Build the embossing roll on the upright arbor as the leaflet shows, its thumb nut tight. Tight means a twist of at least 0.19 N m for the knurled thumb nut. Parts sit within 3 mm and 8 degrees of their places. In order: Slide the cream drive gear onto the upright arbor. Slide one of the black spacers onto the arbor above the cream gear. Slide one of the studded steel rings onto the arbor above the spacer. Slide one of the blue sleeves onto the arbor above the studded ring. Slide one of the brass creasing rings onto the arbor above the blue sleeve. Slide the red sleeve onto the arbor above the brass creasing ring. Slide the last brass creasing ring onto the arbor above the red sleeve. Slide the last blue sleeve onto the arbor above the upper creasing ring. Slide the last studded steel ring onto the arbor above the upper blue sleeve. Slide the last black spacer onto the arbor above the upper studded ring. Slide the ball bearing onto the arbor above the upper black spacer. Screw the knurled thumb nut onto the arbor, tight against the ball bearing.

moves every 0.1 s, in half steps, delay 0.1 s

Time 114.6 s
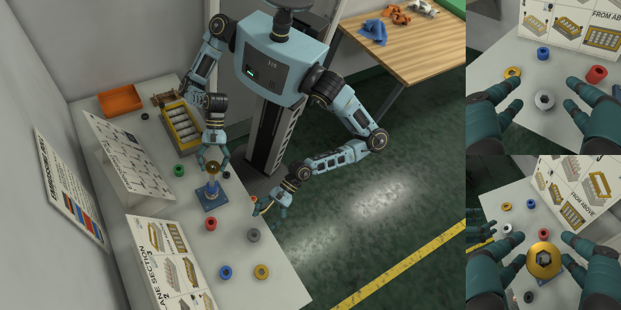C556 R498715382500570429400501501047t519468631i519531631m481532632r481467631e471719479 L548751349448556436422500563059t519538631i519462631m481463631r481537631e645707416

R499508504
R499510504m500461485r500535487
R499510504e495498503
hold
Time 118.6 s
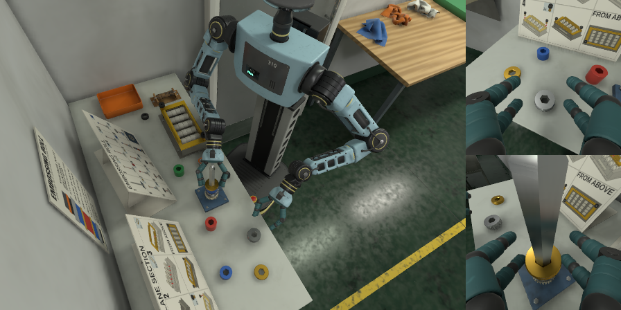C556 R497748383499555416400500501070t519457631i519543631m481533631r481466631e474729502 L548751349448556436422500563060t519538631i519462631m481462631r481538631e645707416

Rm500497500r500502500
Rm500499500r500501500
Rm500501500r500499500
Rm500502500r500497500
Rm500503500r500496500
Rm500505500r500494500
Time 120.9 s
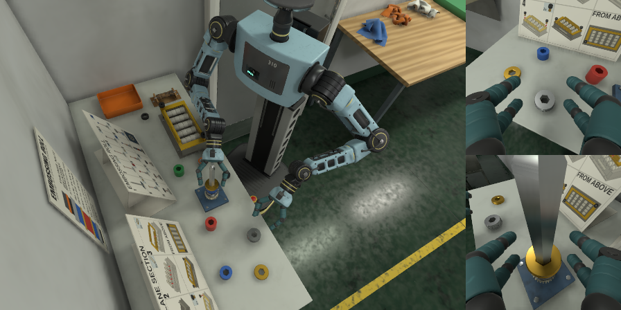C556 R497748384499555416400500501070t519457631i519543631m481543631r481457631e474729502 L548751349448556436422500563060t519538631i519462631m481462631r481538631e645707415

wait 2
R500496516 L484500504
R497492542 L458506505
R484494565500502500500 L426510509
R461502579500506500500e472492576 L396512513498502500500
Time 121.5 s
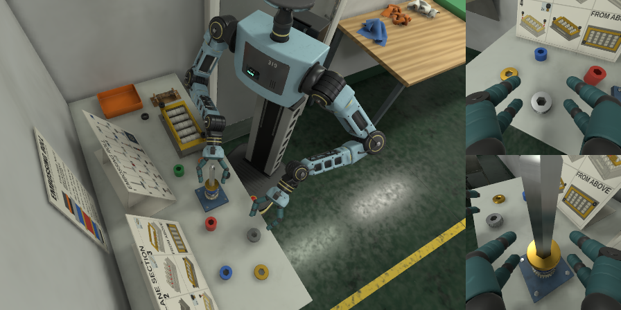C556 R497747390499555416400500502070t519457631i519543631m481543631r481457631e473729508 L542752349448556435422500562060t519538631i519462631m481462631r481538631e640712414

R431510575500510500500e465482580 L374512516
R404516563500514500500e459472573 L364514517
R382514548500516502500e457466561 L364514515498504502500
R372512540502518502500e456462551 L365516512
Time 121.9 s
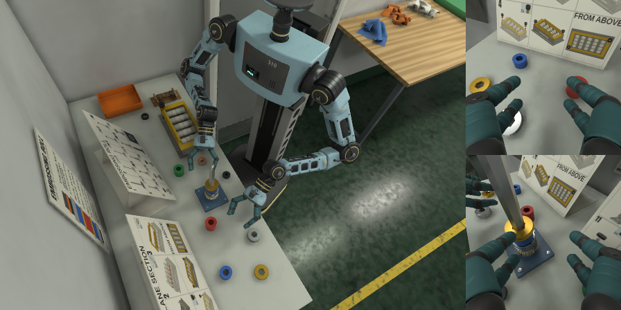C556 R481749401493555417400500509070t519457631i519543631m481543631r481457631e466725521 L519755351448555435422500563060t519538631i519462631m481462631r481538631e620726413

R371506536502516502500e457460545 L381518511
R373504537500516500500e458458540 L403522508
R385502537500514500500 L438520506
R407500534500510500500 L470510505
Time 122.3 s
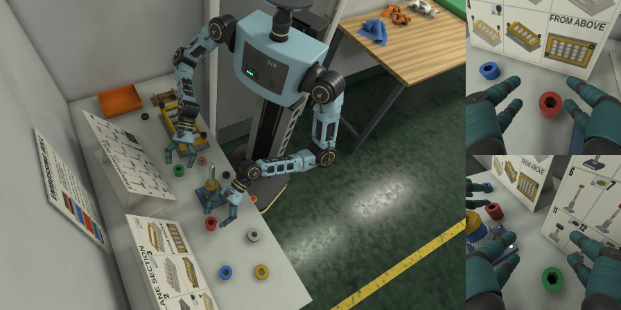C556 R458750408485556418402501518070t519457631i519543631m481543631r481457631e458717529 L501759352447555435423500564060t519538631i519462631m481462631r481538631e602731412

R438498526500506502500 L492504502
R471498515500504502500
hold
hold
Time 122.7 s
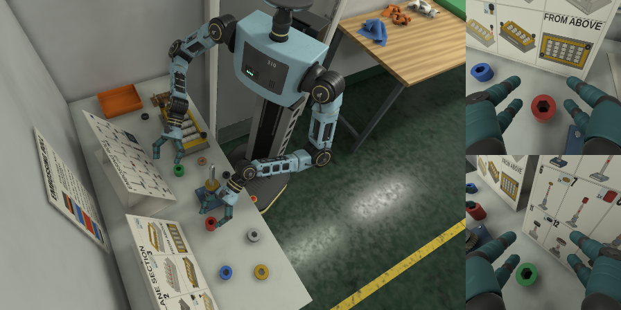C556 R450750411482556419402500521070t519457631i519543631m481543631r481457631e456714532 L499759352446555436423500564060t519538631i519462631m481462631r481538631e601731413

hold
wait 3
R504498499 L504498501
hold
hold
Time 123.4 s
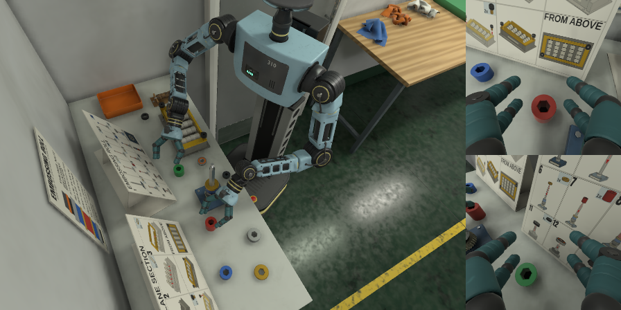C556 R450750411482556419402500521070t519457631i519543631m481543631r481457631e456714532 L500759352446555436423500564060t519538631i519462631m481462631r481538631e601731413

hold
L498524500498506500500i500501500
L496548499498510500500t500496499i500506499m500506499r500494499
L495562497500510500500t500497500i500502500m500503500r500497500
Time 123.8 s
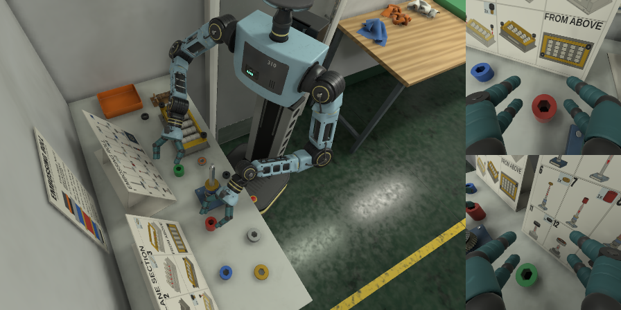C556 R450750411482556419402500521070t519457631i519543631m481543631r481457631e456714532 L499762352445554436424500565060t519538631i519462631m481462631r481538631e602731413

L495556497t500496500i500506500m500506500r500494500e491500498
L498538498500504500500t500500501i500499500m500499500r500501500
Li500499500m500499500r500501500
Lt500501500
